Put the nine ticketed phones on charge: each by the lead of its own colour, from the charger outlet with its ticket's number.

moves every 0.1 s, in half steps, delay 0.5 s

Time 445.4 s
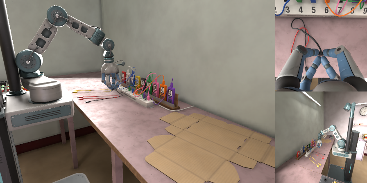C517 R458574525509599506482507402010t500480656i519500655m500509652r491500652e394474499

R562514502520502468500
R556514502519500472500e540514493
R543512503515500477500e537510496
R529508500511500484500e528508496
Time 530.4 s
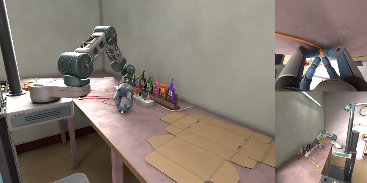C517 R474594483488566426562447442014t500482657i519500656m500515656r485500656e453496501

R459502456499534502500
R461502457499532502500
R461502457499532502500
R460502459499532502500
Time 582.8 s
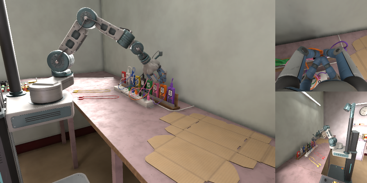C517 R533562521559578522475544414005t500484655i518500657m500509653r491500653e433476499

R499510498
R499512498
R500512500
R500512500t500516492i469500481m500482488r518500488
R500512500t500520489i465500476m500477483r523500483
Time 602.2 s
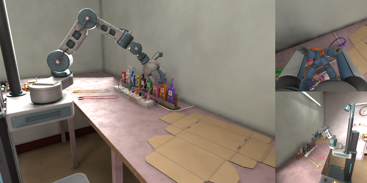C517 R533564522562577512460545420002t500488653i520500659m500509653r491500653e432476504

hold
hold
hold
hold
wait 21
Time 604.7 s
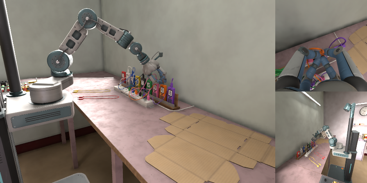C517 R533564522562577512460545420002t500488653i520500659m500509653r491500653e432476504

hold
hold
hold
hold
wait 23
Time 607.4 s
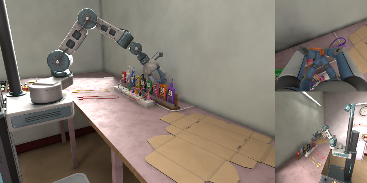C517 R533564522562577512460545420002t500488653i520500659m500509653r491500653e432476504

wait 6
R498500499504496493500e487504494
R498500499508492486500
R497502497508492486500
R499510498507494490500
R501514498
R500512500
hold
R501504498500500500500t500514492i465500477m500480486r521500486
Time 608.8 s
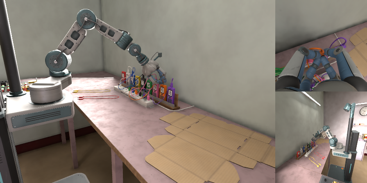C517 R533563522566574516464549421002t500488653i520500659m500509653r490500653e430477502

Rt500517489i460500471m500475481r526500481
Rt500521487i456500466m500471476r530500476
Rt500523484i452500460m500467471r533500471
Rt500526481i449500454m500464466r537500466
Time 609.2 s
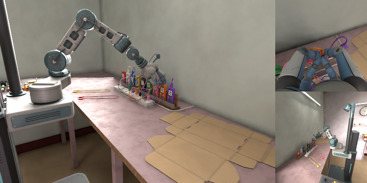C517 R533565522569570520469553421002t500488653i520500659m500509653r491500653e431477501

R501504498t500526480i447500451m500463464r538500463
R501510498
R500514500
R500520500
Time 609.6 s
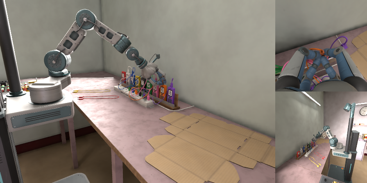C517 R533565522569570521469554421000t500489653i520500658m500508652r491500652e431477501

R500524500
hold
hold
R501516498
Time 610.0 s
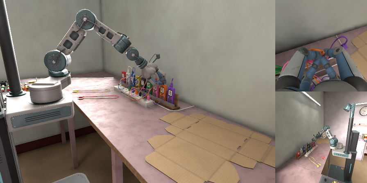C517 R533565522569569521470554421000t500490652i520500658m500507652r491500652e431478501

R501508498
R500498500
R500492500
R500492500
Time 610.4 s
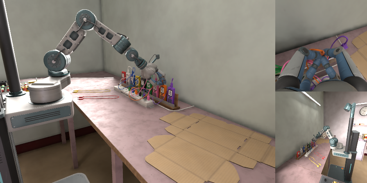C517 R533566522570568521470554422000t500490652i520500658m500507652r492500651e431478501

Rt500523483i449500454m500466467r536500467
Rt500519488i454500463m500471475r531500475
Rt500514492i460500472m500477482r525500482
Rt500509496i467500479m500484489r518500488
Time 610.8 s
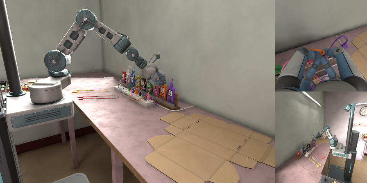C517 R533565522569570521469554421000t500490652i520500658m500507652r491500652e431477501

Rt500508496i470500482m500486491r516500490
R500500500500506500500
R502498501500512500500
R501496504498518501500
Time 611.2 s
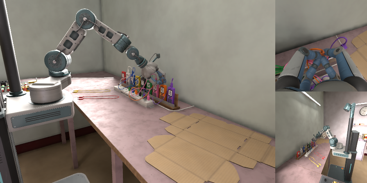C517 R533565522569570520469553421000t500490652i520500658m500507652r491500652e430477501

R501498504498520501500
Rt500511494i466500479m500482488r519500487
Rt500509495i469500481m500485490r517500489
R501500498500502500500
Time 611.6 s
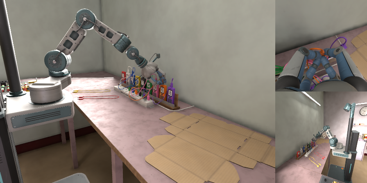C517 R533565522569570519468553422000t500489653i521500659m500508653r490500653e430477501

hold
hold
R500502500
R498504499
